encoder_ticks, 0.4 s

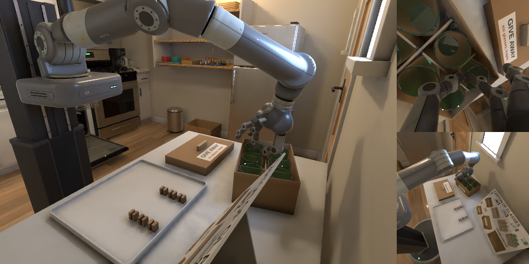R joints 11 73 39 55 -49 84 -146, 722 133 101, -21 21 -95, -73 62 30, 5, tips 0 -10 175, 30 94 176, 0 18 178, -30 94 176. Torso joints 863. Base. Camera 729 -565 421, -30 88 -36, 94 33 1
2175,2878,2491,2676,1485,3008,383,5,0,-10,175,30,94,176,0,18,178,-30,94,176,863,0,0,2048

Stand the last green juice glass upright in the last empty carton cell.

2180,2819,2494,2709,1489,3035,383,5,0,-10,175,30,95,176,0,18,178,-30,94,176,863,0,0,2048
